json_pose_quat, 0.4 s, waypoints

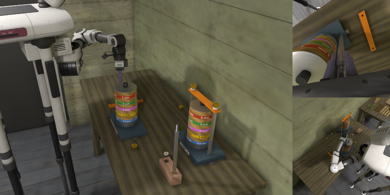R 508 -41 1021, 0 0 -100, 44 90 0, 16. Base. Camera -88 -1309 1673, 45 75 -49, 85 -52 0
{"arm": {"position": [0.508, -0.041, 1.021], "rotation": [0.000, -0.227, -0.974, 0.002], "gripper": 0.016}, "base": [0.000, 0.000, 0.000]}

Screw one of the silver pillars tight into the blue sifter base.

{"arm": {"rotation": [-0.004, -0.558, -0.830, 0.003], "gripper": 0.000}}
